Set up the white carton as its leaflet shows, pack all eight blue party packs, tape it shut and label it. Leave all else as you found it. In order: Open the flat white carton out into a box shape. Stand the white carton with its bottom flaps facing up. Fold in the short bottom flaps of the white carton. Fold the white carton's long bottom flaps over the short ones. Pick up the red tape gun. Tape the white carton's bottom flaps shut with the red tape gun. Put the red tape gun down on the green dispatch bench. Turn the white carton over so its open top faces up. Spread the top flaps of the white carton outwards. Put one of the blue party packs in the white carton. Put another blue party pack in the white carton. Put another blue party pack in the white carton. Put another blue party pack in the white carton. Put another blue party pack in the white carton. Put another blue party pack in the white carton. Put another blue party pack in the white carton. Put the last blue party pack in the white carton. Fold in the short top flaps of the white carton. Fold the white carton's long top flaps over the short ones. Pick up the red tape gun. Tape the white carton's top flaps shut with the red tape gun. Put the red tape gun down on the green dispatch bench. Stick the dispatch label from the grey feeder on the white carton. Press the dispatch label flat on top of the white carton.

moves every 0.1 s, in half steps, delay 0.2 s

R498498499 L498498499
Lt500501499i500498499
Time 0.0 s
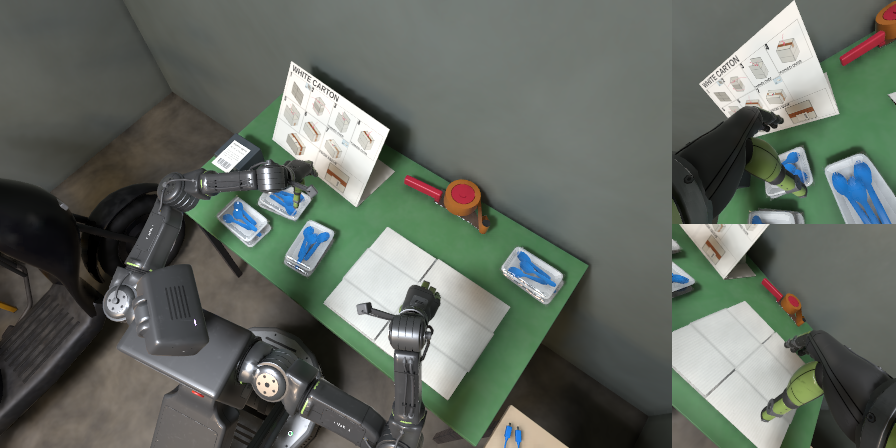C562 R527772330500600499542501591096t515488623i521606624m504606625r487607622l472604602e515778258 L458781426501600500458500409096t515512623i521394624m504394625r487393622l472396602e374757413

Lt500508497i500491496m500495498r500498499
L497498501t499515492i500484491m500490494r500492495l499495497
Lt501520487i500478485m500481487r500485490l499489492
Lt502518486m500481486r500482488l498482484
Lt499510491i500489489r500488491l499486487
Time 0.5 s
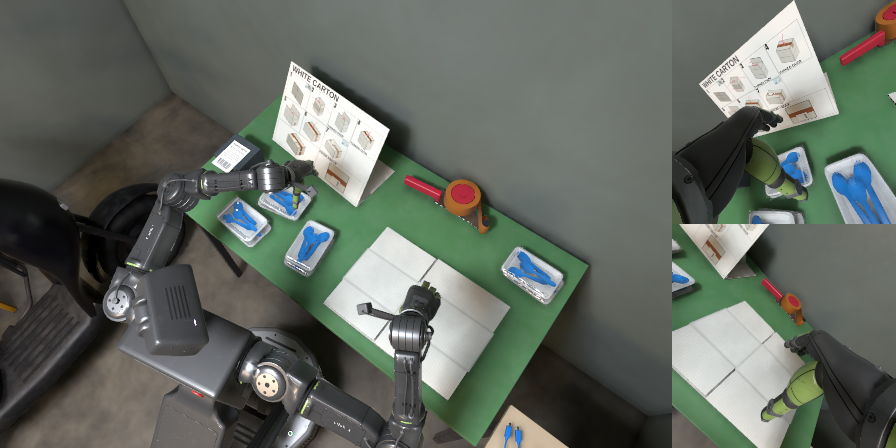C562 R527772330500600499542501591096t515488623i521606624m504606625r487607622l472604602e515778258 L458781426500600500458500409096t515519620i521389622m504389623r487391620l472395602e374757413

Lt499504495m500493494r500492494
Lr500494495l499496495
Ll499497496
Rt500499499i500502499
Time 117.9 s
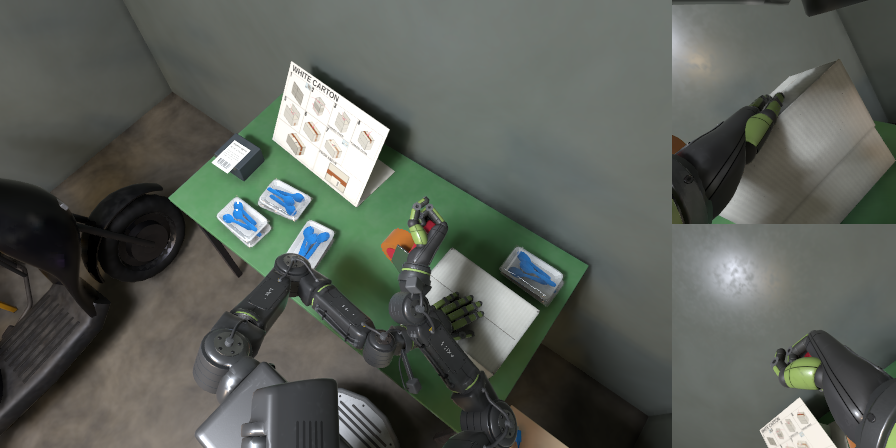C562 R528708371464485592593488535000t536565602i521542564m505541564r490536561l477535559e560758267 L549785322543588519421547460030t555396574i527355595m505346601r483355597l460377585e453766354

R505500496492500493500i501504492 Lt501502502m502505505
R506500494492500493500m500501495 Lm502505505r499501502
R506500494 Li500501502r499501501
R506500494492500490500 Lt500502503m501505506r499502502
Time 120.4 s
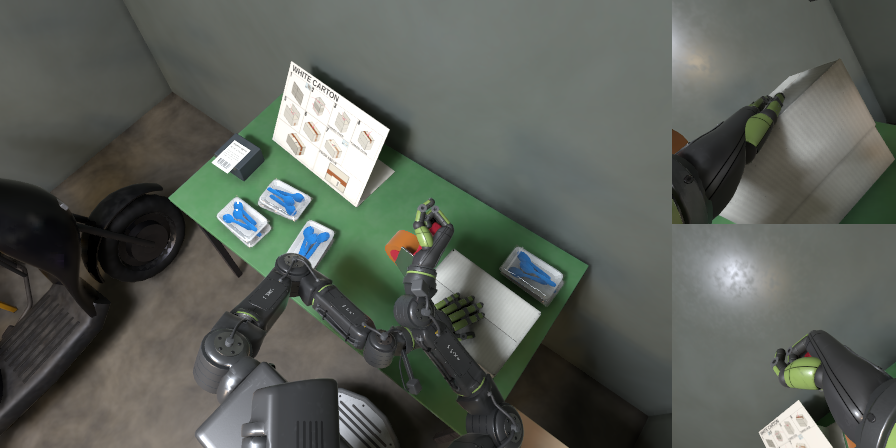C562 R531705369464484592593488534000t537565602i521542564m505540564r490536561l478535560e563756265 L549784321543588519420547461030t556396574i527356596m505346601r482354596l460377585e453766354

R541462461503498506500
R546464457507500508500
R552472454508500510500m501501496e509520468 Li499503504r501501502
R555478449509498512500e495540469
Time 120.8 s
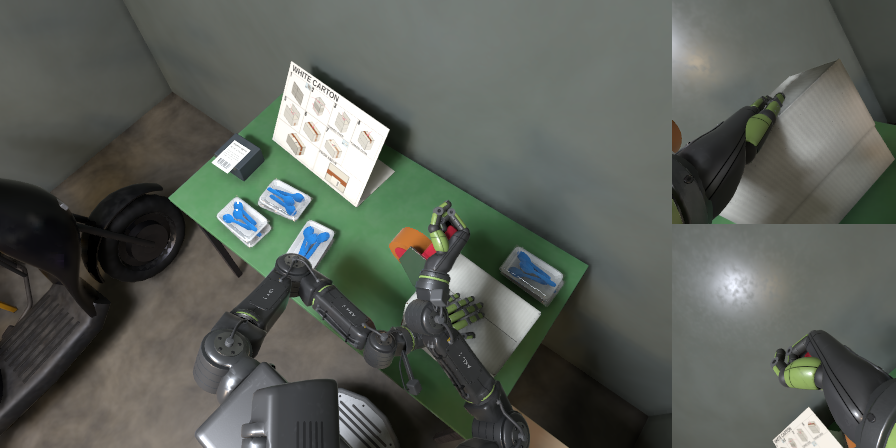C562 R537697363466474590594494534000t537565602i520542564m505540564r490536561l478535560e565756262 L549784321543588519421547461030t556396574i526357596m504346602r482354597l460377585e453766354

R559488446511498513500e493542464 Lr501501501
R555500449510500511500t497505496i501504493e499538458 Li500503503r501504504
R554506451510500511500e488542461 Lt499501503r501502501
R553510452511500513500 Lm499504504
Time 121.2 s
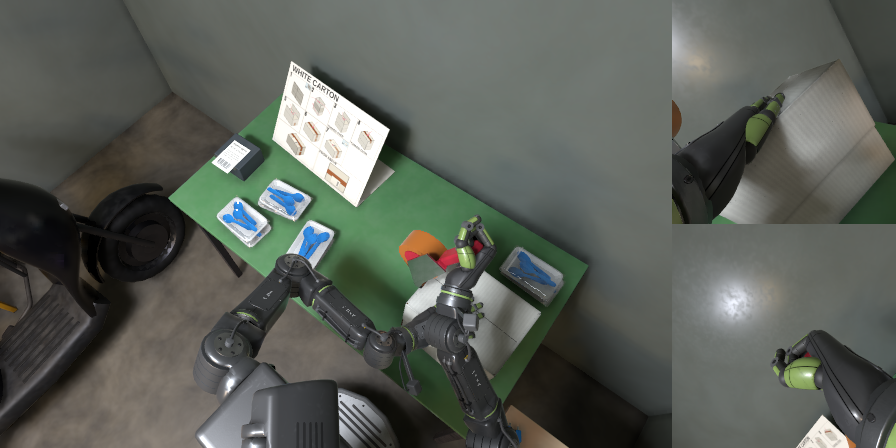C562 R549693352470459586594503534000t537565602i520542564m506540564r490536561l478534560e562766257 L549784321543588520421547461030t556396574i526356597m504346602r482355598l460377585e453766354

R554510451510500511500e489536456 Lr500500499
R556512452506500506500e490530457 Lt499502502i500502503r500500499
R556512452502498504500e493526457 Lr501500498
R552514454501498503500t498504498e508518451 Lt499501502r501500498
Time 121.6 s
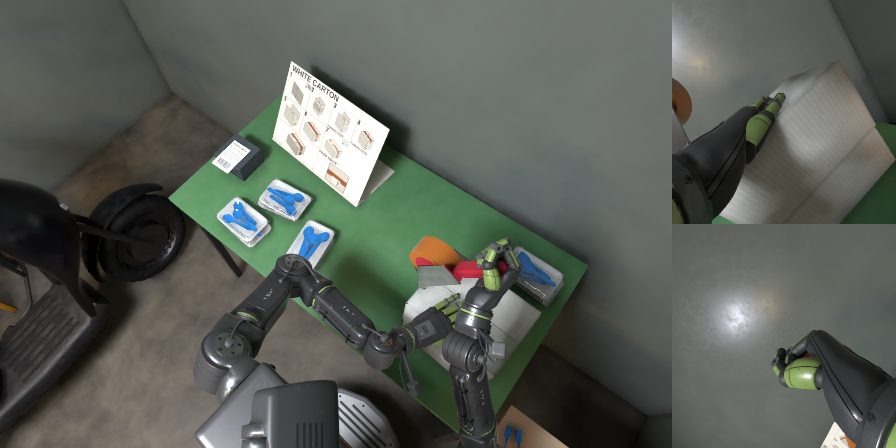C562 R560695342476446581593510534000t536566601i521542564m506540564r490536561l478534560e556776250 L549784321543588520421547461029t556396575i526357597m504347603r482356599l460377585e453766354

R538512467500500500500m500502496e515508458 Lt499501502i500502502m499503503r501500498
R518508485e514500476 Lt498500502r500500497
Re511496485 Lr500499496
Rt498504498m499501495 Lm499503503r500502499
